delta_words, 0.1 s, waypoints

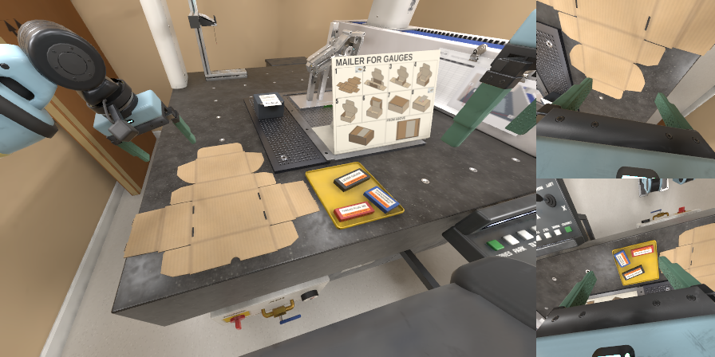R 302 128 217, 0 100 0, -97 0 -25, 110. L -240 253 352, 17 94 31, -93 25 -25, 110. Base. Head -14 46. Camera 397, 0 72 70, 100 0 0

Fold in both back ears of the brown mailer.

R right 0 L left 9 up 8 near 18 tipnear 8 cw 2 tipright 3 B500500500 E499500
